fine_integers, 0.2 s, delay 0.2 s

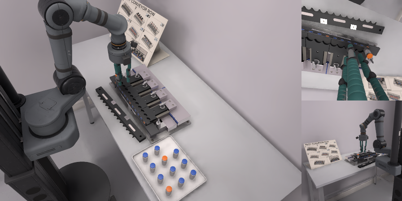R 420 139 967, 1 0 -100, -92 38 0, 36. Base. Camera 209 -660 1746, 27 60 -75, 92 -40 1
42044,13858,96673,-17436,26052,0,3584,0,0,0

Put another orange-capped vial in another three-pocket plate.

42981,2528,96356,-17461,26099,-21,3586,8,2,0
